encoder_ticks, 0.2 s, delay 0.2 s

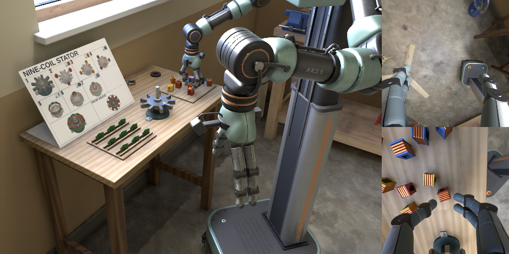R joints -28 31 92 31 -64 -123, 244 -414 64, 0 0 -100, -56 83 0, 31, tips 0 -25 145, 12 24 147, -12 24 147. L joints 18 54 85 53 -105 86, 464 547 376, 0 0 -100, 0 -100 0, 126, tips 0 75 145, 12 -74 147, -12 -74 147. Torso joints 945. Base. Camera 711 1052 835, -26 -80 -54, -96 29 4
1734,2406,3097,2400,1315,649,31,0,-25,145,12,24,147,-12,24,147,2254,2668,3012,2654,853,3022,126,0,75,145,12,-74,147,-12,-74,147,945,0,0,2048

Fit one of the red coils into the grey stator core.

1761,2376,3038,2385,1339,616,20,0,-18,145,12,17,147,-12,17,147,2253,2668,3013,2655,853,3022,126,0,75,145,12,-74,147,-12,-74,147,945,0,0,2048
